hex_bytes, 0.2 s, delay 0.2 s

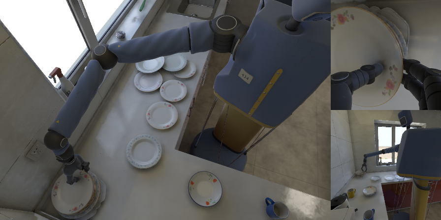R -494 1127 259, -7 98 -19, 36 20 91, 22, tips 0 -17 174, 15 27 178, -15 28 178. Base. Camera 1253, -2 86 51, 100 2 0

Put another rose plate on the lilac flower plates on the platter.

80C85D78C85D7FA7F88EE80085D8048007CD8038007BC802800800800
